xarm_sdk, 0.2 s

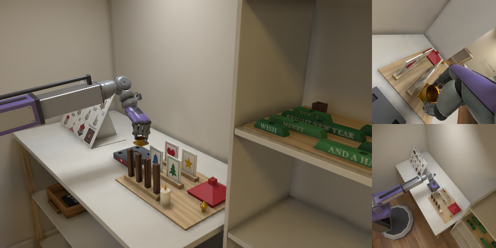R 765 38 949, -9 -5 -99, 44 -90 0, 18, tips 15 18 122, 16 70 123, 7 32 71, -8 28 65, -17 31 56. Base. Camera 371 -1199 1494, 41 84 -35, 90 -43 1
arm.set_servo_cartesian([765.3, 37.9, 948.8, 179.7, 6.2, 25.8])
arm.set_gripper_position(162)
arm.move_thumb(15.0, 18.3, 121.8)
arm.move_index(15.9, 70.4, 123.0)
arm.move_middle(6.6, 31.8, 70.7)
arm.move_ring(-7.9, 28.4, 64.9)
arm.move_little(-16.6, 31.0, 56.3)
base.move(0.0, 0.0, 0.0)

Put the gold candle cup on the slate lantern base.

arm.set_servo_cartesian([768.2, 83.0, 923.1, 179.8, 6.3, 26.2])
arm.set_gripper_position(27)
arm.move_thumb(16.9, 41.4, 115.1)
arm.move_index(18.2, 47.1, 117.3)
arm.move_middle(6.5, 31.9, 71.2)
arm.move_ring(-8.2, 28.6, 64.1)
arm.move_little(-16.2, 30.6, 57.5)
base.move(0.0, 0.2, 0.0)
